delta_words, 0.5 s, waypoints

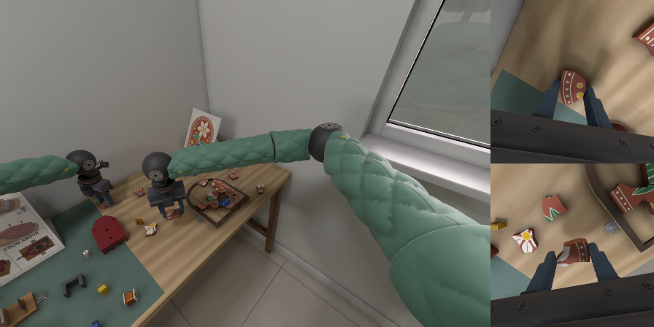R -252 581 467, 0 100 0, 94 0 34, 50. L -576 647 572, 1 100 0, 96 0 -28, 37. Base. Camera 1426, 0 61 79, 100 -1 0

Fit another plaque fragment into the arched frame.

R right 15 away 56 ccw 39 close 10 L right 0 tipaway 0 close 10
